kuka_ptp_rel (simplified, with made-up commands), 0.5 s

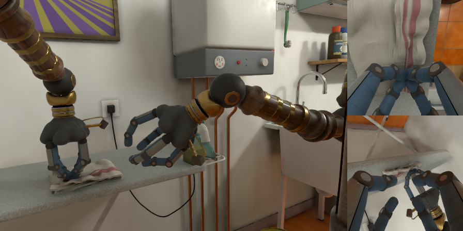R joints -91 7 12 106 -29 -63 20, 318 423 998, 54 62 -56, 22 54 81, 50, tips 0 -35 179, 35 0 179, 0 35 179, -35 0 178. L joints 89 85 -122 105 75 -61 66, 466 594 914, -1 0 -100, -72 -70 1, 2, tips 0 12 173, 9 1 172, 0 -10 172, -9 1 171. Torso joints 499. Camera -236 591 1181, 88 -44 -15, -45 -89 -4

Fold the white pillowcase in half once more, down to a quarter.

R: GRIP(49.8)
L: PTP_REL {A1 0.65, A2 0.80, A3 0.79, A4 0.01, A5 1.15, A6 -0.46, A7 -1.28}
L: GRIP(0.0)
L: SET_thumb({thumb_x 0.0, thumb_y -2.6, thumb_z -1.6})
L: SET_index({index_x -3.6, index_y 0.0, index_z -1.7})
L: SET_middle({middle_x -0.3, middle_y 3.8, middle_z -2.9})
L: SET_ring({ring_x 3.4, ring_y -0.1, ring_z -2.0})
